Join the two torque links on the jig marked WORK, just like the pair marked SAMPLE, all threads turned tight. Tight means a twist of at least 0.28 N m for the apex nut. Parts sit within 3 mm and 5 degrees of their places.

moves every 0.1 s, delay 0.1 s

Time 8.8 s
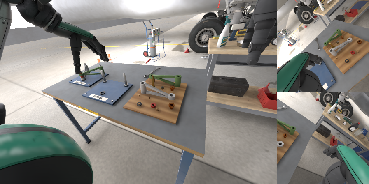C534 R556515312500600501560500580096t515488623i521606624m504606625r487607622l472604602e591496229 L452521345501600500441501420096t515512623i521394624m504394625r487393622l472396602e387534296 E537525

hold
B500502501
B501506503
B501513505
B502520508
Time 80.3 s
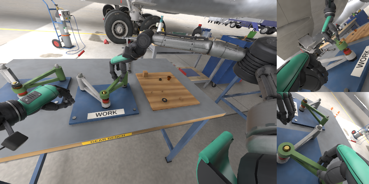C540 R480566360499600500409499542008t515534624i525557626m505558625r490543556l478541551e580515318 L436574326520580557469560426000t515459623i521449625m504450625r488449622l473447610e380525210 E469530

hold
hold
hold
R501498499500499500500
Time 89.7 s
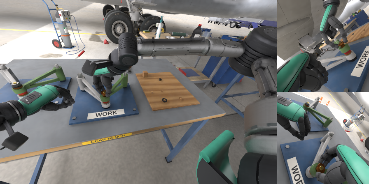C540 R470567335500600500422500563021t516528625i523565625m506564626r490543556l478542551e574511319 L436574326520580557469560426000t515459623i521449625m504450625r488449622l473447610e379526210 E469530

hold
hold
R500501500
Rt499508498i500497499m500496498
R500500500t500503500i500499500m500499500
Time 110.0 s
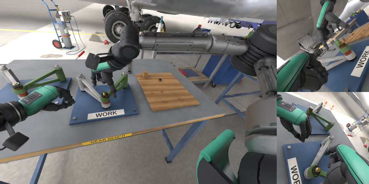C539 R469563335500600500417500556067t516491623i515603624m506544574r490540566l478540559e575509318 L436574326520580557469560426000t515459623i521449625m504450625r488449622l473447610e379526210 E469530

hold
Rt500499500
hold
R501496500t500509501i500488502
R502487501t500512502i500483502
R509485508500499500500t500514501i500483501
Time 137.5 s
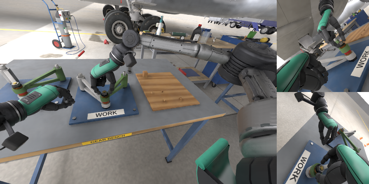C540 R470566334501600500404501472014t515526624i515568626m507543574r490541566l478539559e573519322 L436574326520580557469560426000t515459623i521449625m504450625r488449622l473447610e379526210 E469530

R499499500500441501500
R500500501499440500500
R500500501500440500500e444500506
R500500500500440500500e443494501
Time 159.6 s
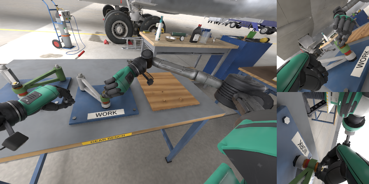C539 R471567334415553503496500400004t514532624i516559625m506544569r490540561l479539555e581541319 L436574326520580557469560426000t515459623i521449625m504450625r488449622l473447610e379525211 E469530

R500500498500515500500t506535483i507467482m500500497r500501497l500501498
R500500498500515500500t505532485i505471485m500500497l500501498
R500500498500515500500t506536483i506468483m500500497
R500500499500513500500m500501498r499501499l500501499
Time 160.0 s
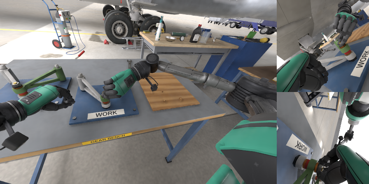C539 R471567334418553521475500403005t514531624i516559625m506544565r491540558l479540552e589539314 L436574326520580557469560426000t515459623i521449625m504450625r488449622l473447610e380525211 E469530

R500500499501511500500t507536482m500501498l500501499
R500500500501507500500i506469484m500501499
Rr500501499l500501499
R501500501500501500500
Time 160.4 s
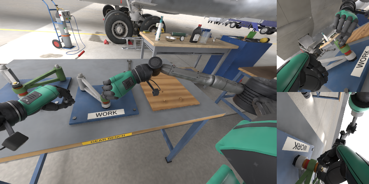C539 R470567334421553531463500407005t514531624i516558624m506545563r490541557l478541551e592538312 L436574326520580557469560426000t515459623i521449625m504450625r488449622l473447610e380525211 E469530

hold
R500500501t508536482r500502499
R500500500500504500500
R500500500500509500500
R500501499501513500500
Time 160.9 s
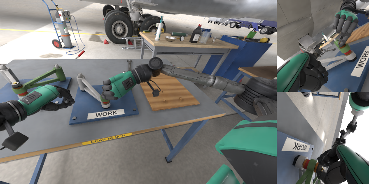C539 R470567334422553534460499408005t514531624i516559625m507545563r490543556l478542551e593538311 L436574326520580557469560426000t515459623i521449625m504450625r488449622l473447610e380525210 E469530

R499501499501515500500
R499500499500516500500
R499500499500517500500
R499500499500515500500
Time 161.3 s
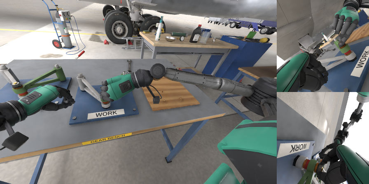C539 R470568334431553549442500419005t513531624i516559625m507545563r490543556l478542551e596537309 L436574326520580557469560426000t515459623i521449625m504450625r488449622l473447610e380525211 E469530

R500500500500512500500
R500500500500507500500t509537482i506470484
hold
hold
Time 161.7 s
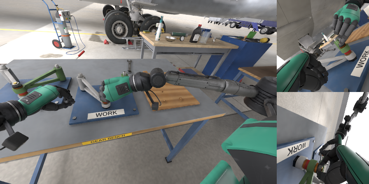C539 R470567333438553558431500427006t513531624i516558624m507545563r490543556l478542551e597535308 L436574326520580557469560426000t515459623i521449625m504450625r488449622l473447610e380525211 E469530

R501500501
hold
hold
R501500501501502500500t510537481i506471485
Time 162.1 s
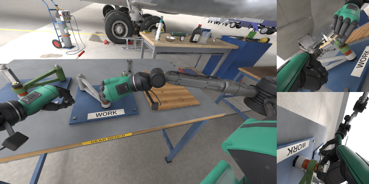C539 R470567333438553558431500427006t514531624i516558624m507545563r490543556l478542551e597535308 L436574326520580557469560426000t515459623i521449625m504450625r488449622l473447610e380525211 E469530

R501501500501506500500
R500501500500510500500
R500501499500512499500
R500501499500514499500e497498503
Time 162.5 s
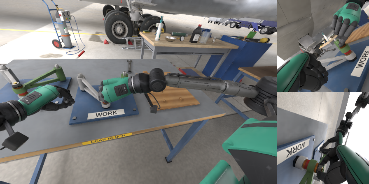C539 R470568333444553563425500434006t514530624i516558624m507545563r490543556l478542551e597535308 L436574326520580557469560426000t515459623i521449625m504450625r488449622l473447610e380525211 E469530

R499500499500515500500
R499500500500515500500i506472486
R500500500500512500500
R500500501500510500500
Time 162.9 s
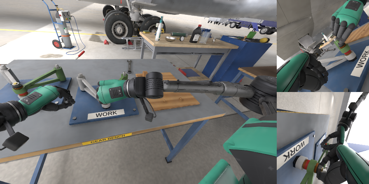C539 R470568333457553573414500449006t514530624i516558624m507545563r490543556l478542551e595536310 L436574326520580557469560426000t515459623i521449625m504450625r488449622l473447610e380525211 E469530

hold
R501500501
hold
hold
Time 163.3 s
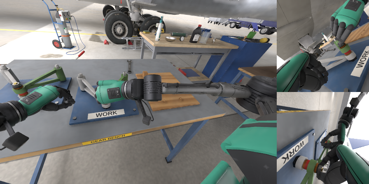C539 R470568333461553575411500454006t514530624i516558624m507545563r490543556l478542551e593537311 L436574326520580557469560426000t515459623i521449625m504450625r488449622l473447610e380525211 E469530

hold
hold
hold
R501500501500498500500t507524491i503483493
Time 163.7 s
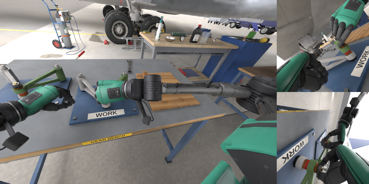C539 R470568334461553575411500454006t514530624i516558624m507545563r490543556l478542551e593537311 L436574326520580557469560426000t515459623i521449625m504450625r488449622l473447610e380525211 E469530

R502500501500495500500t501504499i500497499
R503501501500492500500t500499500i500501500
R502501502500489500500t500498500i500501500
R502500502500487499500t500498500i500501500
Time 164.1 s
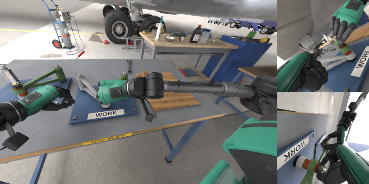C539 R470568333454553571416500446008t514529624i516561625m507545563r490543556l478542551e595536310 L436574326520580557469560426000t515459623i521449625m504450625r488449622l473447610e380525211 E469530

R502500502500485500500t500497500i500501500
R503501503500483500500t500494500i500506500m500499503r500498502l500499502
R502500503500482500500t501496500i500507500m500500504r500499504l500499503
R502500502500482500500t501498500i500508500m500497506r500498507l501498506
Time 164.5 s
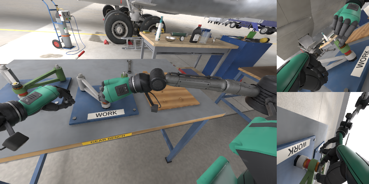C539 R470568334439553559430500428015t514525624i515565625m507544564r490542557l478541552e597534308 L436574326520580557469560426000t515459623i521449625m504450625r488449622l473447610e380525211 E469530

R501499502500482500500t501501500i500506500m500499506l500499504e495509504
R501499502500482500500i500500501m500500506r500500504
R501499502500481500500m500501505r500500502l500500502
R501499503500475500500i500497500r500500502e482514513
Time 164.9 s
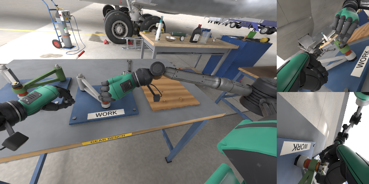C539 R471568334426553541451500413017t515525624i515571625m507543571r490541563l478540556e595537309 L436574326520580557469560426000t515459623i521449625m504450625r488449622l473447610e380525210 E469530

R501500505500461500500
R501500507500454501500r500500502l501500501
R499499507500458501500r500499501l501500501
R499500505500469499500r500499501
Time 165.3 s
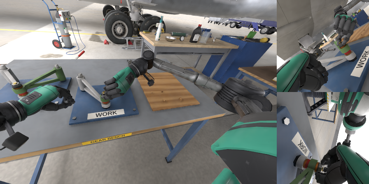C540 R471567335415552497504500400016t515525624i515569625m507543574r490541565l479540558e582544317 L436574326520580557469560426000t515459623i521449625m504450625r488449622l473447610e379525210 E469530

R499500501500484499500r500499501l500499501
hold
hold
hold
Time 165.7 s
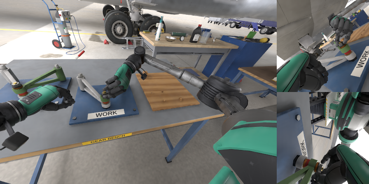C539 R471567335417552479525500403016t515525624i515569625m507543574r490540566l479539559e570546323 L436574326520580557469560426000t515459623i521449625m504450625r488449622l473447610e380525211 E469530

R500500501t500504500i500497500
Ri500496500
Rt500504500
Rt500504500i500496500
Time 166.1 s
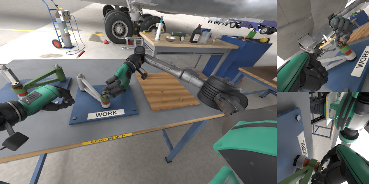C539 R471567335417553479524500403011t515528624i515566625m507543574r490540566l479539559e570546322 L436574326520580557469560426000t515459623i521449625m504450625r488449622l473447610e380525210 E469530

Rt500504500i500496500
Ri500496500
Rt500499500i500495500
Rt500498500i500495500
